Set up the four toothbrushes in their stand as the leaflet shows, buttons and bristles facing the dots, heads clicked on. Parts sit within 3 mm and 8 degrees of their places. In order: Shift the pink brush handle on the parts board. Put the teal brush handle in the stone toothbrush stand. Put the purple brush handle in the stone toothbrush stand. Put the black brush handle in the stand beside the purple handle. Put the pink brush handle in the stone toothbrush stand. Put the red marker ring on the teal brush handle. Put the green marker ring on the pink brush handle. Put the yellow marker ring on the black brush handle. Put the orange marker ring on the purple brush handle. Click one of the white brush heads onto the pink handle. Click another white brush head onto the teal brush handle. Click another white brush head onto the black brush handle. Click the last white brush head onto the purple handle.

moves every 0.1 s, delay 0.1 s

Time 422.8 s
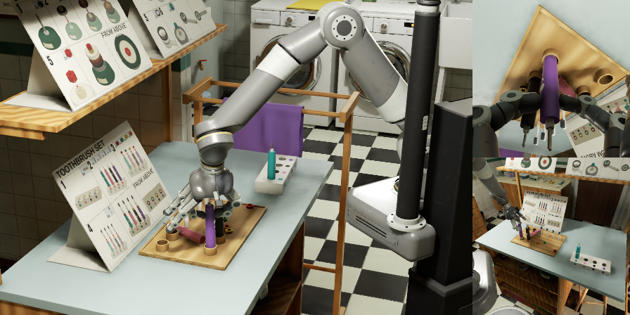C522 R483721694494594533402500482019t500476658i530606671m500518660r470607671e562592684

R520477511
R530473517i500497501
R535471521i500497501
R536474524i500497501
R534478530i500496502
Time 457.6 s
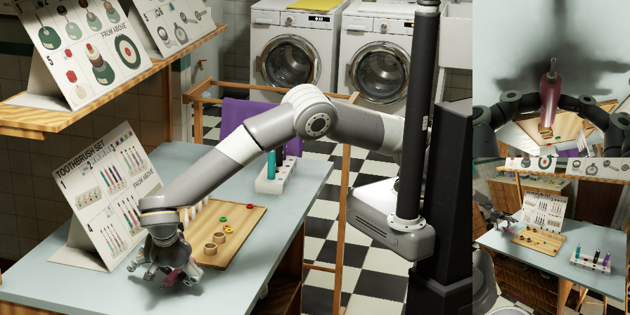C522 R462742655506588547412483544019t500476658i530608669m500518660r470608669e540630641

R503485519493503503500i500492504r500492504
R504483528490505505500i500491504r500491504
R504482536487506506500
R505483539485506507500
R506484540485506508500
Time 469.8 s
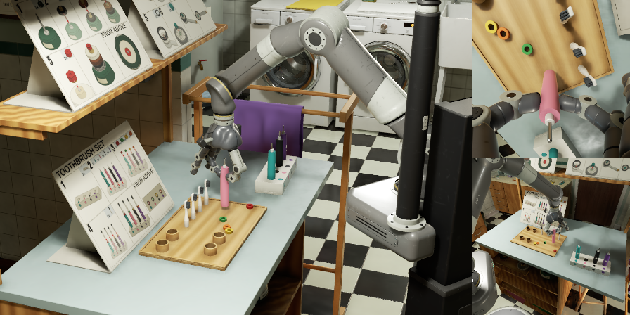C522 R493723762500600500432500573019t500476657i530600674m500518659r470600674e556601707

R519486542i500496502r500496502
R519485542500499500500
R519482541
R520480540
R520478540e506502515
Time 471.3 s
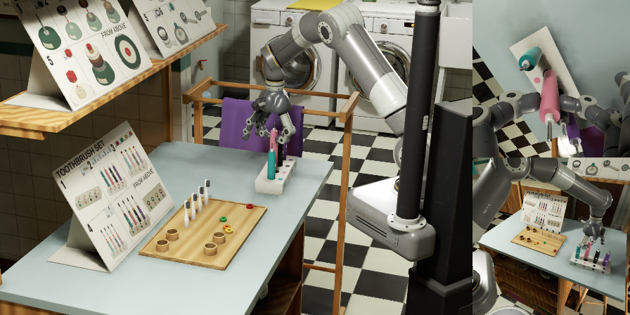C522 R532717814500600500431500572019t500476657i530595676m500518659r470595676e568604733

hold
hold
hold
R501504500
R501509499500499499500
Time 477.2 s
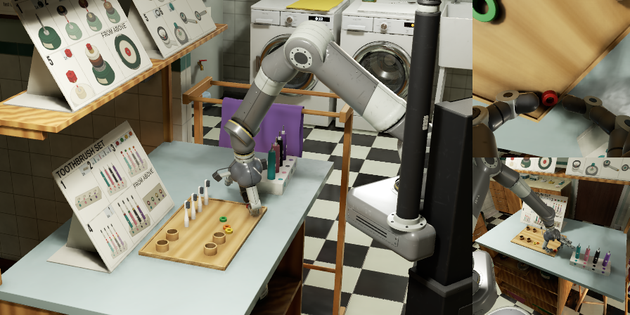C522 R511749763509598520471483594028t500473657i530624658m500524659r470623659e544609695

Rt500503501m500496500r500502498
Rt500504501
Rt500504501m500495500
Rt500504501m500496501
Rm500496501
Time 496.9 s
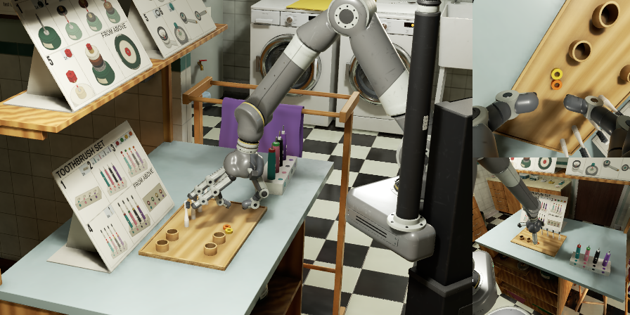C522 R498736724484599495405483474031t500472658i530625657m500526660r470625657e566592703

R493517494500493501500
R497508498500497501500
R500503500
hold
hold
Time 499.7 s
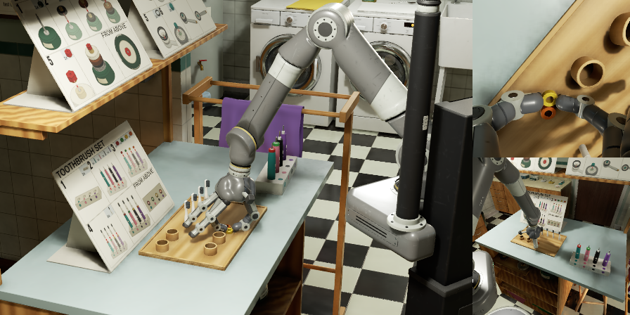C522 R495748722484598494408483466015t500478658i530613667m500516660r470615664e559598708

R504490504r500492505
R510485510r500492505
R518479519
R525475528i500501499r500494504
R526472535
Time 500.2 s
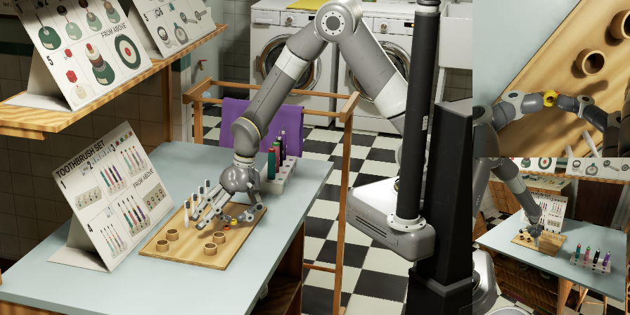C522 R501740728483598494408482465015t500478658i530610669m500516660r470604672e569592709

R525472538
R521472539
R519471541e519492503
R517471542e516494503
R516471541e514496505
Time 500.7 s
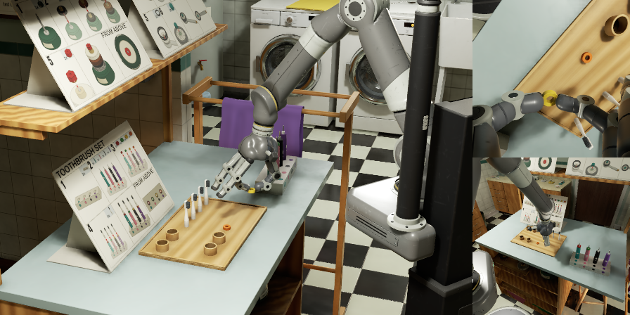C522 R514724750483598494408482465015t500478658i530606671m500516660r470601674e582586712

R515472542e512498506
R514473543e509499508
R514475545e506502511
R514479547
R514484548
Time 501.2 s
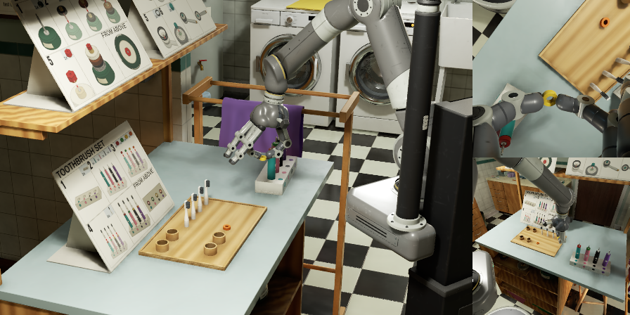C522 R522709774483598494408482465015t500478658i530606671m500516660r470601674e587586717

R514488549
R514492550
R514496551500500500500
R514500552
R513504551
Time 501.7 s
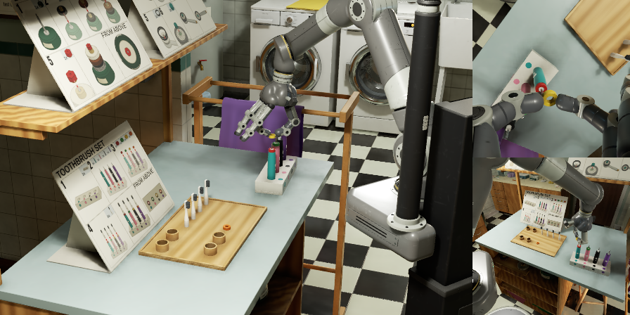C522 R530704802484598493408482465015t500478658i530606671m500516660r470601674e586594732

R512507549
R511508546
R508507535
R505506522
R503503509
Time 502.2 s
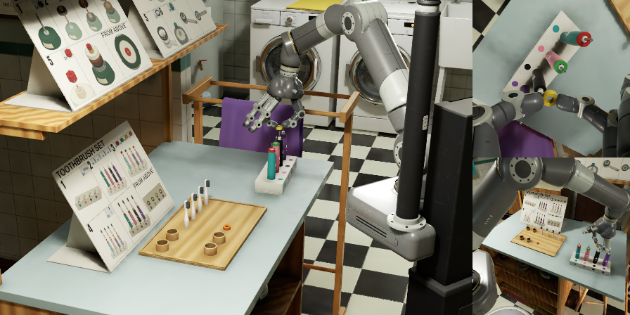C522 R536708825484598493408482465015t500478658i530606671m500516660r470600674e585606746

hold
R500499500
R499499500
R499500500
R499505500
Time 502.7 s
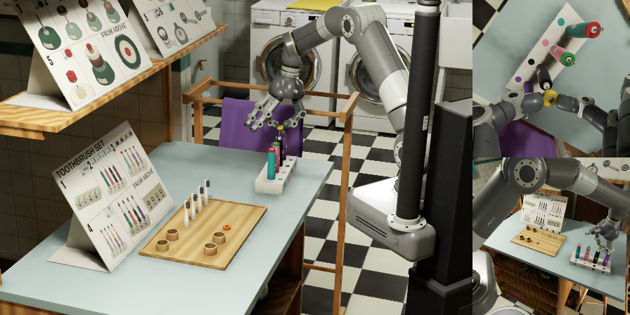C522 R536708827484598494408482465015t500478658i530606671m500516660r470600674e585606746

R499510499
R500514500
R500515500
R500513499
R500509500
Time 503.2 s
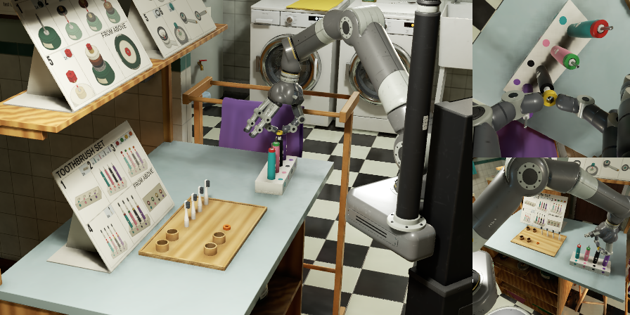C522 R536714827484598494408482465015t500478658i530606671m500516660r470600674e585608748

R501507500
R501506500
hold
R500501500
hold
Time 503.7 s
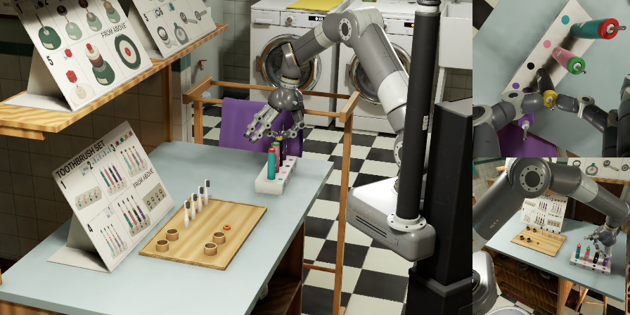C522 R536717827484598494408482465015t500478658i530606671m500516660r470600674e585609749

hold
Rt500502499i500502498m500498499
Rt500501500i500501500m500499500
Rt500498500m500502500
Rt500497500i500502499m500503500
Rt500495500m500505500
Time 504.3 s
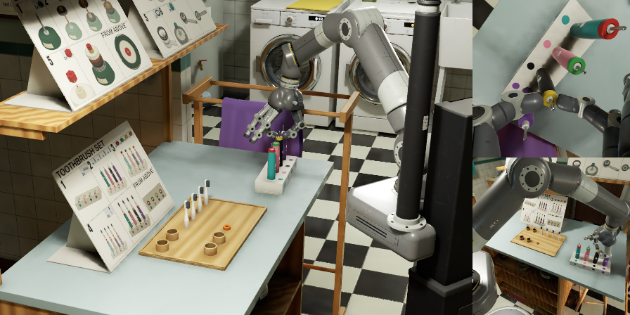C522 R536718826484598494408482465017t500477658i530606671m500517660r470600674e585609749

Rt500493500i500505496m500509500r500507496
Rt500496500i500511492r500515491
Ri500514489r500516489
Ri500512490r500514490
Ri500508493r500510492
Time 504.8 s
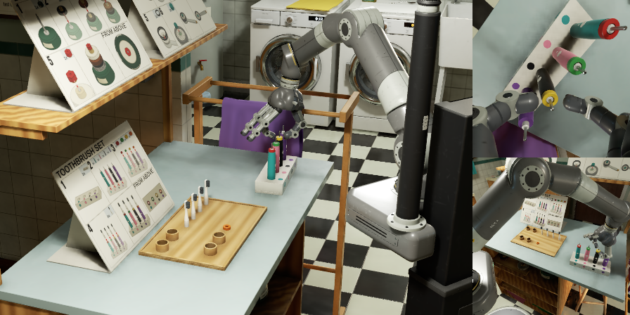C522 R536718827484598494408482465031t500472658i530620661m500526660r470619662e585609749

R500496497i500505496r500507494
R499489492r500504496
R496483481i500501499e499484483
R491480466500499500500e499477474
R487482456r500501499e500475470
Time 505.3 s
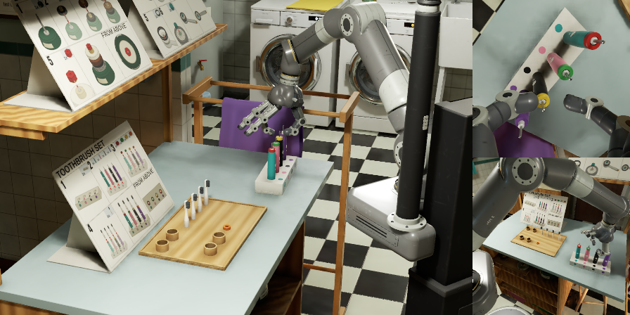C522 R533710815483598494408482465031t500471658i530624658m500526660r470624657e585602741

R485488453500499500500i500501499
R484493452
R483496451499498499500
R482499450
R482501451499499500500
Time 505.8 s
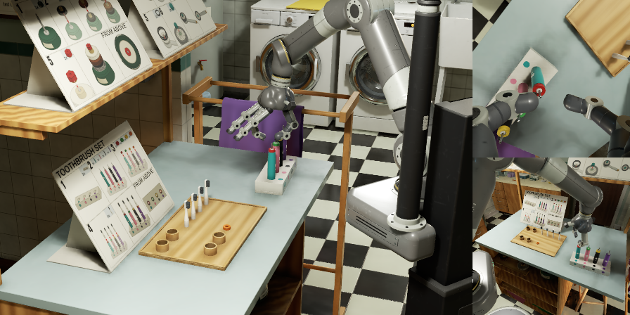C522 R525707791484598494409483463031t500471658i530624657m500526660r470624657e585590725

R482502451499499500500
R482503451500498500500
R481506451
R481509452499499500500
R481513453499498500500
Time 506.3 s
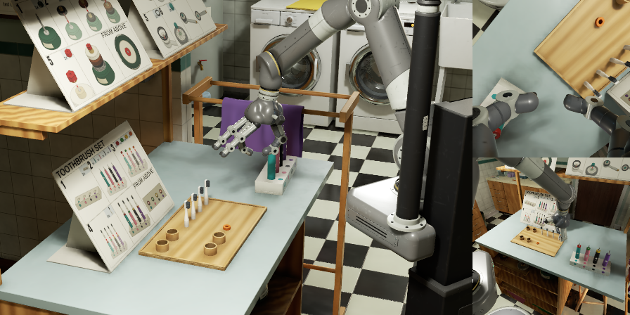C522 R514710764484598493410482461031t500471658i530624657m500526660r470624657e585586714

R481516455
R481520457500499500500
R480525458
R480529461500499500500
R482533464
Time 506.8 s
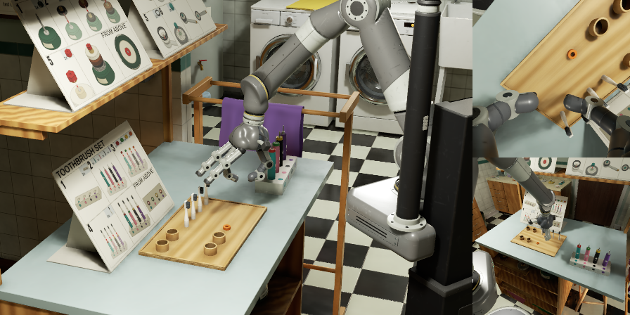C522 R503723740485599493410483459031t500471658i530624657m500526660r470624657e577588710

R483535468500499501500e473513497
R483537472500498501500
R486532478
R491524487
R496513494
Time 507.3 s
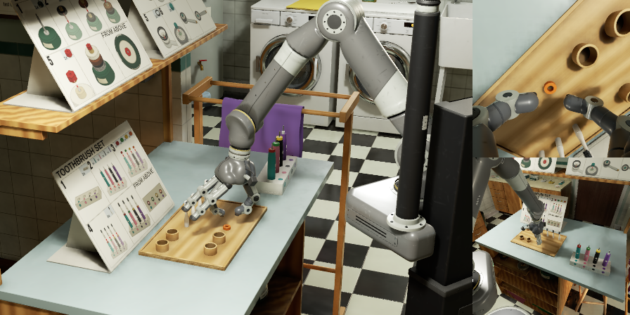C522 R495742726485599493411483457031t500472658i530624657m500526660r470624657e563596709

R499505497
hold
hold
R500499501
R499503502
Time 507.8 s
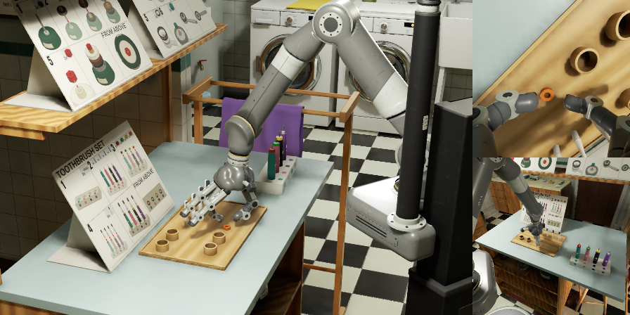C522 R495742726484598493411483457031t500472658i530624657m500526660r470624657e562596710

R498510505
R498515506
R498516504
R499512502
hold
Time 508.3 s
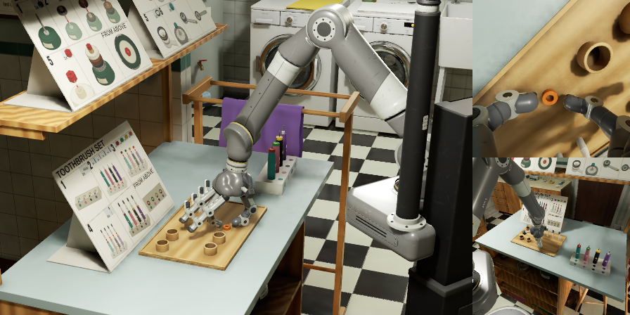C522 R494749728485599492411483457031t500472657i530624657m500526660r470624657e558601713

hold
R500501500
hold
Rt500504501m500495500
hold
Rm500495500
Rt500503501m500495500
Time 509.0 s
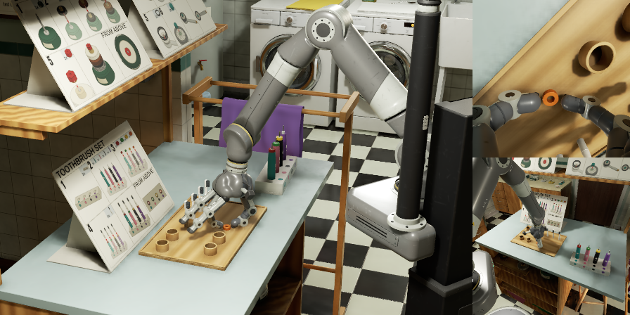C522 R494749728484599493411483457023t500475657i530624657m500522660r470624657e558601713

Rm500495500
Rt500503500m500495500
Rt500503500m500495500
Rt500504500m500495500
Rt500499500m500499499
Rt500501499i500498502m500497498r500498502
Ri500493506m500495497r500495504
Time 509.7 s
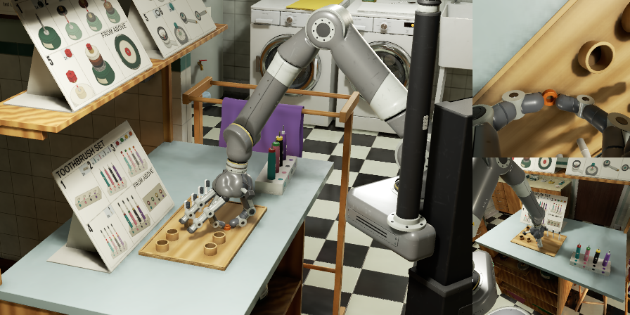C522 R494749728484598493411483457014t500478658i530624657m500516660r470624657e558601713

Rt500502499r500493506
Rt500503499i500492506r500492506
R501499500i500492506r500492506
R501497500i500492506r500492506
R500496500i500492505r500492505
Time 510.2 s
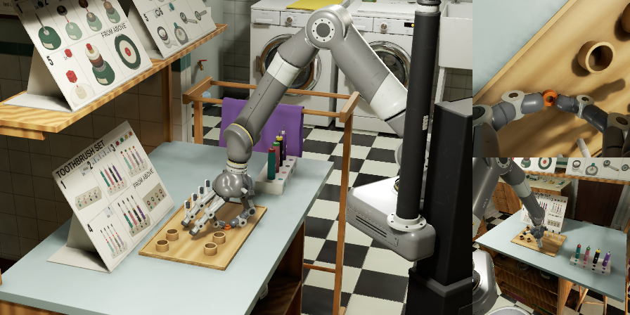C522 R494749728484598493411483457014t500478658i530614666m500515660r470614665e559600713

R503492500i500492505m500495498r500492505
R508487500i500493504r500492505
R515483500i500493504
R521479500r500494503
R523476508499501500500
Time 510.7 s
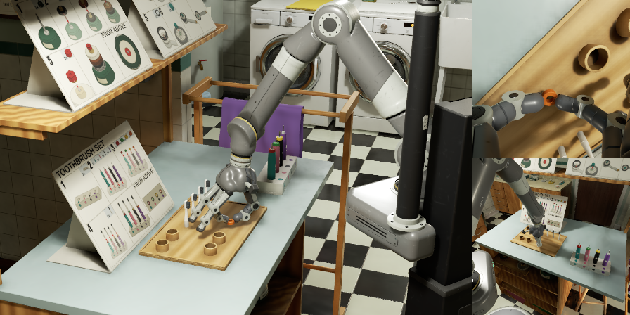C522 R498742728484598493411482457013t500479658i530603672m500515660r470603672e566594711

R522474522499502500500
R520474534500503499500
R516474540500503499500
R513475542500503499500
R512477544500503499500
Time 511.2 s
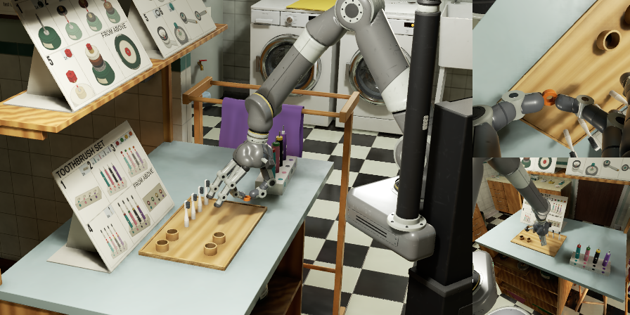C522 R509728743483598493410482461013t500479658i530601673m500515660r470600673e579587713

R511478545500503500500
R509478545500503500500e506500507
R509478545500503500500
R509480545500503499500
R511482546500503499500
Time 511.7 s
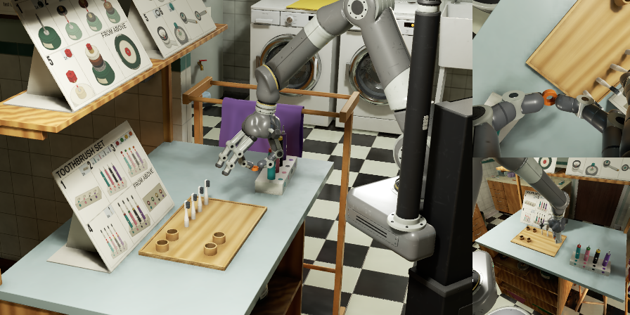C522 R515715768483598494408482466013t500479658i530601673m500515660r470600673e583588718

R511483547500503500500
R512485547500503500500
R513488547500503500500
R514491547500503500500
R515493548500503500500
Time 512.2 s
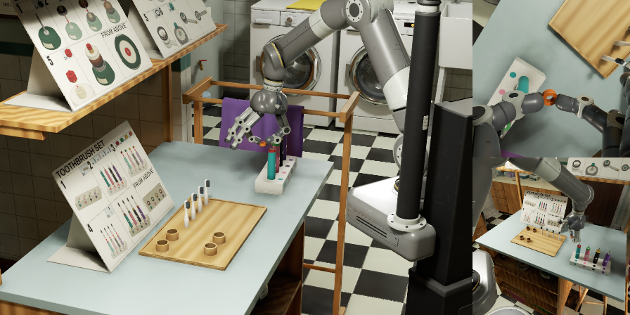C522 R522707794483598494406482472013t500479658i530601673m500515660r470600673e584593728

R516494548501504500500
R516497548501504500500
R517500547501503500500
R518503547500503500500
R519504546500503501500
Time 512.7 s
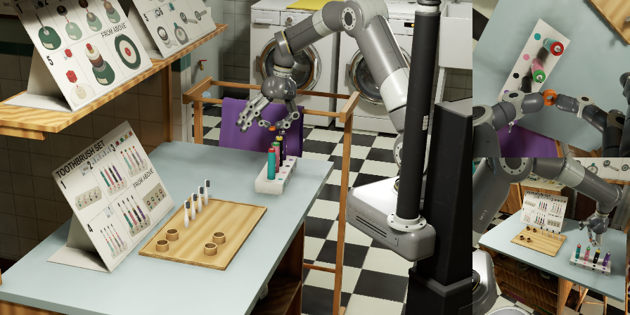C522 R531705821484599496404483478013t500479658i530601673m500515660r470600673e584603743

R519506544501503501500
R516507536501502500500
R511506524501502500500
R506503513
R502500505
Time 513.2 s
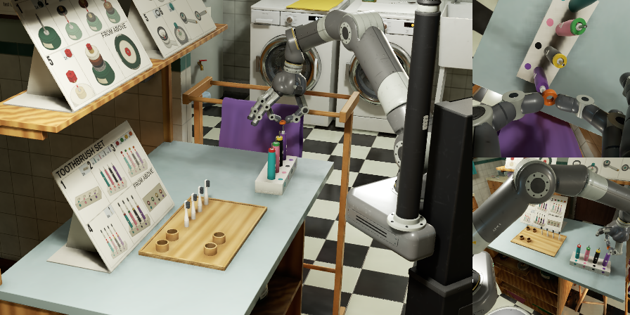C522 R540708840483598496403482482013t500479658i530601673m500515660r470600673e586613754

hold
hold
hold
R501505499
R501511498
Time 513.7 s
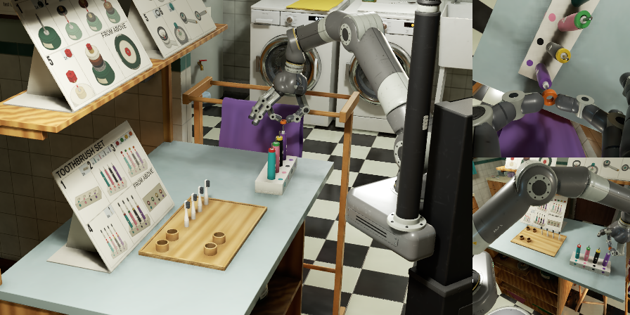C522 R540710840483598497403482482013t500479658i530601673m500515660r470600673e586613754

R500514499e496504501
R500514500e495505502
R500512500
R500509500
R500507500
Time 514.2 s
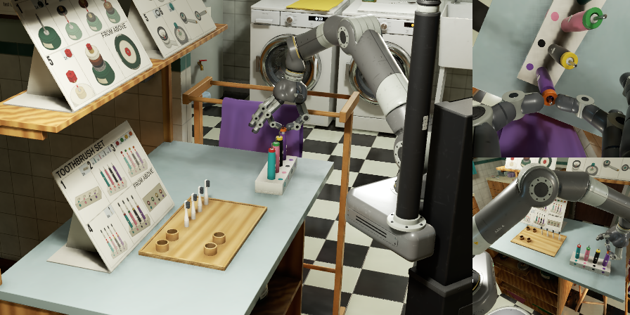C522 R540716840483598497403482482013t500479658i530601673m500515660r470600673e585615755

R500506499
hold
R500501500
hold
hold
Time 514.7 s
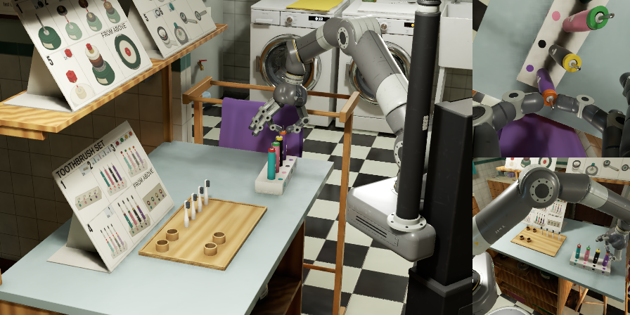C522 R540717840483598497403482482013t500479658i530601673m500515660r470600673e585616755

Rm500496499
Rt500501500m500499500
Rt500499500m500501500
Rt500497500m500502500
Rt500496500m500504500
Rt500495500m500505500
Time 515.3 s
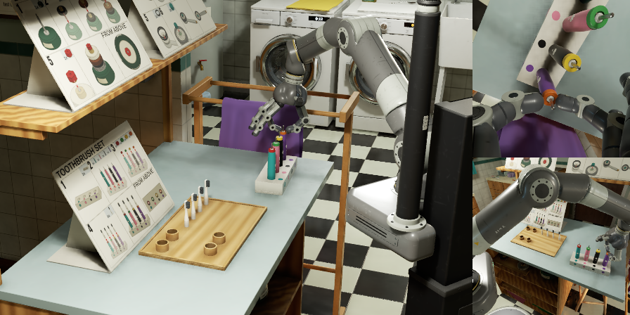C522 R540717840483598497403482482016t500477658i530601673m500516660r470600673e585616755

Rt500494500i500512493m500509500r500512494
Rt500496500i500516490r500518489
Rt500498500i500516489r500519488
Ri500513490r500513490
Ri500509493r500508494
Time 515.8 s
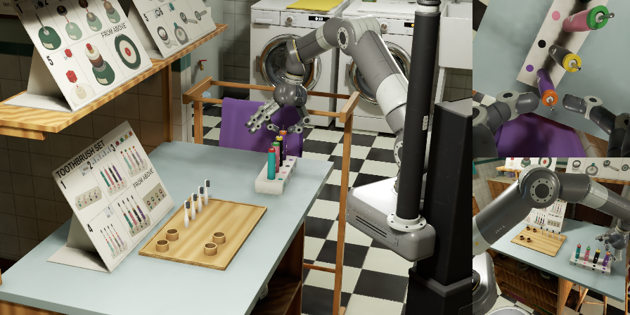C522 R540718840483598497403482482031t500472657i530617664m500526660r470619662e585616755

Ri500506495r500503497
R500498499r500505496
R499492496
R496484490500502500500i500501499
R490478479501506500500r500501499
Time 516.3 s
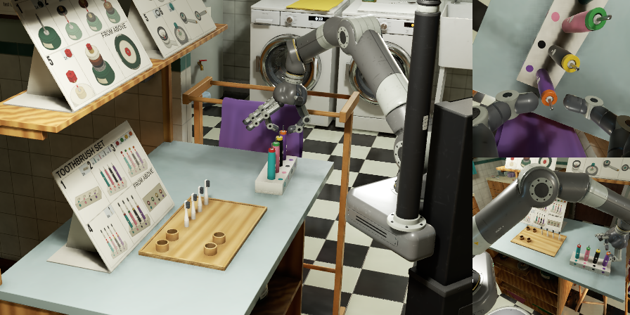C522 R540715839483598497403482482031t500471658i530624657m500526660r470624657e585613753

R484476468502509500500
R478480459502512499500
R476487455502515499500
R474493454503516499500
R473496454503517499500
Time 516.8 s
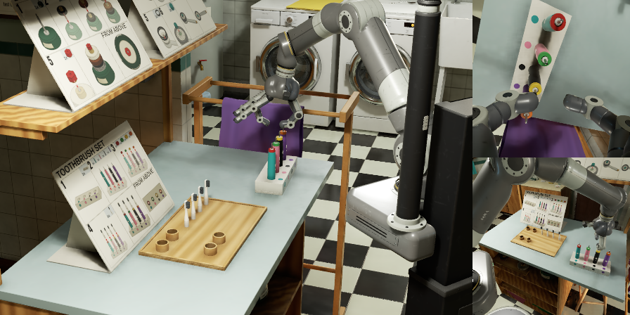C522 R529705819483598505402483504031t500471658i530624657m500526660r470625657e581597732

R472500453503517499500
R472502454503517499500
R472504454503517498500
R472505454503517498500
R471507454503518498500e479499465
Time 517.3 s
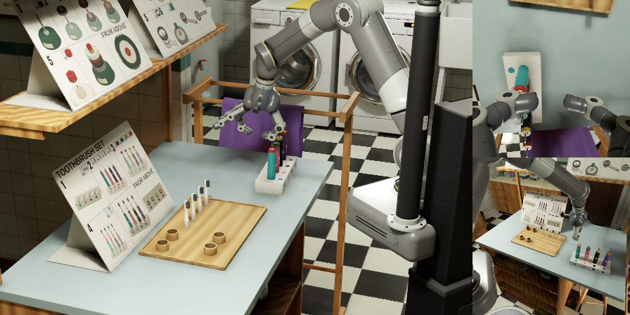C522 R513706793489598516408484535031t500472658i530624657m500526660r470625657e574590713

R471507454503518497500
R470508454503518497500
R471509456503518497500
R470509457503517497500
R469510457502517497500
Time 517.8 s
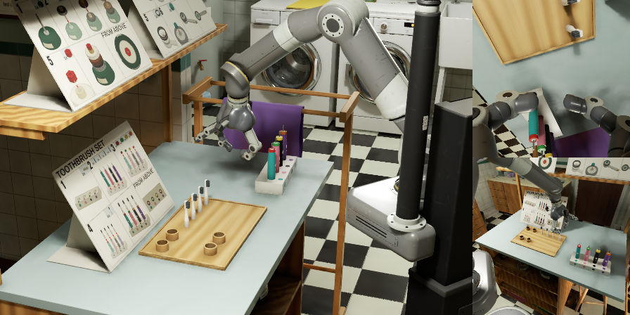C522 R497711769500597523425485564031t500472658i530624657m500526660r470625657e560594696

R468511458502518497500
R467512460502518497500
R466513461502518497500
R465514462502518496500
R463516465501517496500
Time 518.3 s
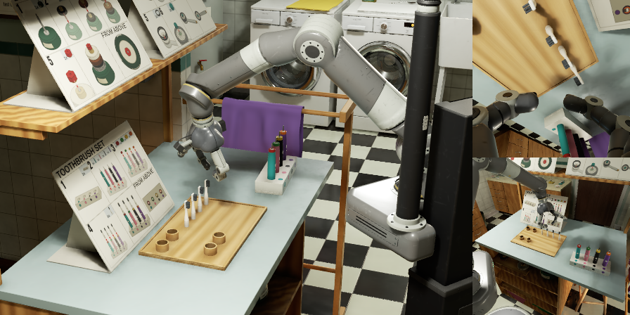C522 R479717746515596525451485586031t500472658i530624657m500526660r470625657e543609684

R462518469500517497500
R464519476500515498500
R468518483500512498500
R476515491500509499500
R485510497500505500500
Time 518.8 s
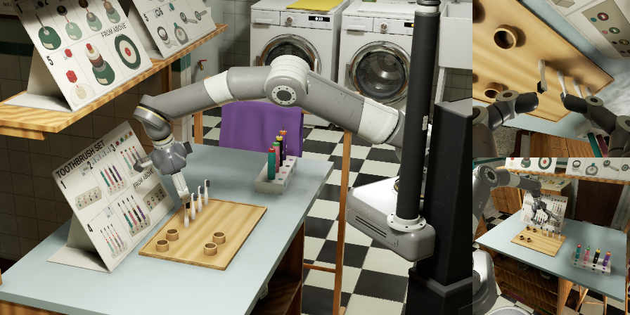C522 R460726732527594520476486596031t500472658i530624657m500526660r470625657e528633684

R493504500499502500500
hold
R500500500
hold
R501501500t500503500m500497500
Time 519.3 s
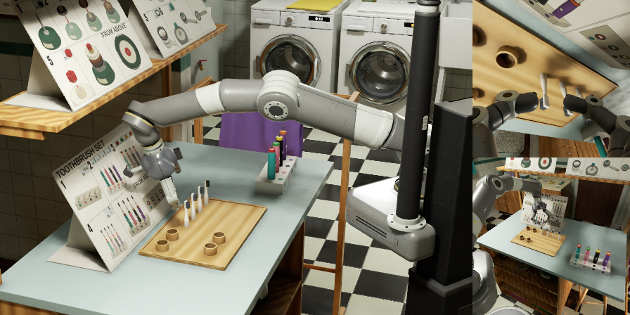C522 R457728731528594518480487597031t500472658i530624657m500526660r470625657e527637685

R504508501t500502500i500499501m500497499r500498501
R508518502t500503500i500501500m500497500r500500499
R513528502t500501500i500499501m500498499r500499500
R516535502t500501500i500500499m500499500r500502499
R514530502i500499501m500497499r500500501e499503493
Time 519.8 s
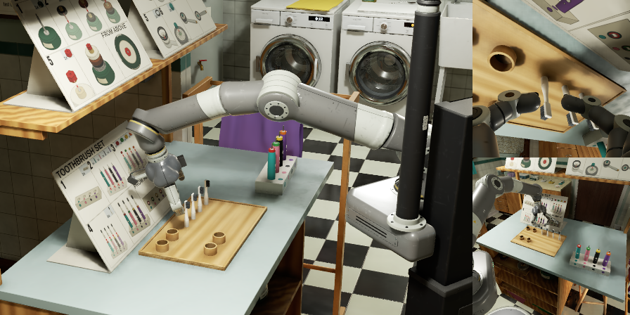C522 R462740732528594518480487597025t500474658i530622659m500523660r470624657e527637684

R509520502i500504497m500501500r500501500
R505509501m500501500
Ri500502498
Ri500501499
Ri500501499
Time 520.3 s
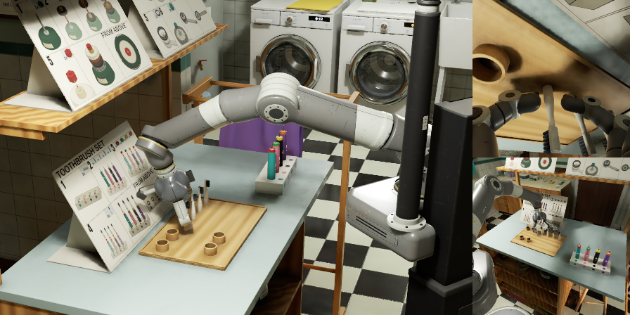C522 R465746733528594518480487597025t500475658i530624658m500523660r470624658e526638683

Rt500504500m500496500
R500500500t500505500
Rm500496500
Rt500504500m500496500
Rm500496500
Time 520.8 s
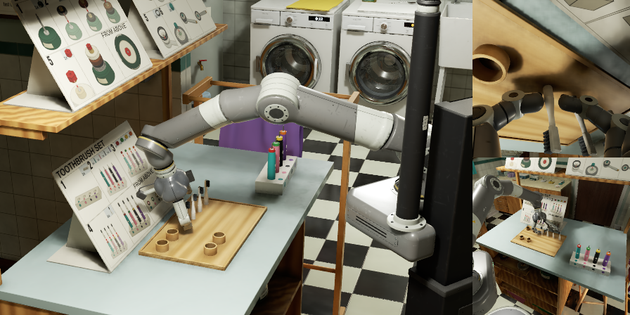C522 R465746732528594518480487597016t500479658i530623659m500518660r470624658e526638683

Rt500503500m500496500
Rt500504500m500496500
Rt500498500m500496501
Rm500495501
Rt500503498i500501499m500496498r500499500
